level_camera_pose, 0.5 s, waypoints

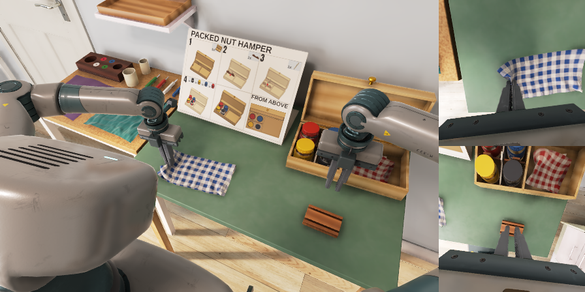R 269 650 427, 0 100 0, 91 0 -41, 14. L -211 756 609, 2 100 0, 94 -2 -33, 3. Base. Camera 1569, -4 75 66, 100 5 0
R567662357500600500591500459014 L447689402502600500594498467003 B500500500

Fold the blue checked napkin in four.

L464668397504600499594496466006
